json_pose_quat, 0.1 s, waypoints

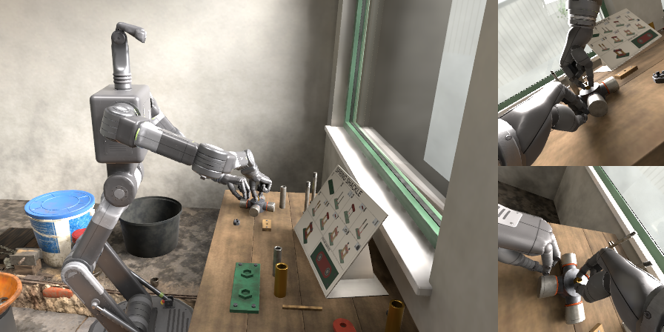R 507 3 58, 1 0 -100, 78 63 1, 1, tips 12 35 123, 17 57 125, 7 45 63, -10 42 56, -22 42 51. L 456 58 24, 43 -36 -83, -80 27 -53, 0, tips 14 -41 124, 23 -49 125, 6 -50 125, -10 -41 60, -21 -40 54. Base. Camera 295 -1535 739, 10 94 -33, 99 -10 3
{"right": {"position": [0.507, 0.003, 0.058], "rotation": [0.002, 0.432, 0.902, 0.003], "gripper": 0.001, "thumb": [0.012, 0.035, 0.123], "index": [0.017, 0.057, 0.125], "middle": [0.007, 0.045, 0.063], "ring": [-0.010, 0.042, 0.056], "little": [-0.022, 0.042, 0.051]}, "left": {"position": [0.456, 0.058, 0.024], "rotation": [0.079, -0.534, 0.793, -0.282], "gripper": 0.000, "thumb": [0.014, -0.041, 0.124], "index": [0.023, -0.049, 0.125], "middle": [0.006, -0.050, 0.125], "ring": [-0.010, -0.041, 0.060], "little": [-0.021, -0.040, 0.054]}, "base": [0.000, 0.000, 0.000]}

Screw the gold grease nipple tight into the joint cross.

{"right": {"position": [0.507, 0.001, 0.054], "rotation": [0.001, 0.510, 0.860, -0.002], "gripper": 0.000, "thumb": [0.020, 0.062, 0.111], "index": [0.021, 0.030, 0.111], "ring": [-0.010, 0.043, 0.056], "little": [-0.021, 0.041, 0.052]}, "left": {"rotation": [0.075, -0.536, 0.793, -0.279], "thumb": [0.013, -0.044, 0.122], "index": [0.024, -0.048, 0.124], "middle": [0.006, -0.048, 0.124], "ring": [-0.010, -0.040, 0.060], "little": [-0.021, -0.039, 0.055]}, "base": [0.001, 0.000, -0.001]}
